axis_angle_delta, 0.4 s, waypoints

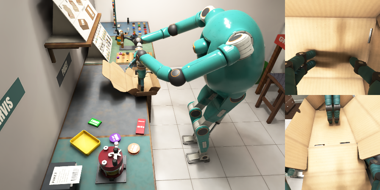R 516 -171 31, -5 81 -59, 100 5 -1, 126, tips 0 -96 131, 12 101 130, -12 76 145. L 513 20 19, 0 -1 -100, -6 100 -1, 70, tips 0 44 145, 12 -42 147, -12 -43 147. Base. Camera 551 1109 838, -3 -77 -63, -100 4 0

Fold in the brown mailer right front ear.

right position: 0.1 0.1 1.1; rotation: 0.12 -0.99 0.03 1.1; thumb: 0.0 0.5 0.4; index: 0.0 -0.5 0.3; middle: 0.0 -0.2 0.1
left position: -0.2 -0.1 -0.7; rotation: 0.71 0.68 -0.17 0.5; gripper: 7.1; thumb: 0.0 -0.2 0.0; index: 0.0 -0.5 0.0; middle: 0.0 -0.2 0.0
base: 0.0 0.0 0.0
